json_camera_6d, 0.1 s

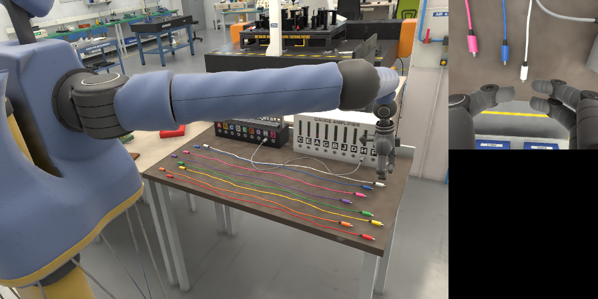R 605 93 1236, 20 89 40, 54 -44 71, 21, tips 0 -23 158, 15 21 160, -15 21 160. Base. Camera 779, -10 -88 -47
{"arm": {"position": [0.605, 0.093, 1.236], "rotation": [-0.816, -0.076, 0.573, 0.543, -0.443, 0.714], "gripper": 0.021, "thumb": [0.000, -0.023, 0.158], "index": [0.015, 0.021, 0.160], "middle": [-0.015, 0.021, 0.160]}, "base": [0.000, 0.000, 0.000]}

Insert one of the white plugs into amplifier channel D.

{"arm": {"position": [0.600, 0.103, 1.247], "rotation": [-0.818, -0.082, 0.569, 0.544, -0.427, 0.722], "gripper": 0.019, "thumb": [0.000, -0.020, 0.158], "index": [0.015, 0.021, 0.160], "middle": [-0.015, 0.021, 0.160]}, "base": [0.000, 0.000, 0.000]}
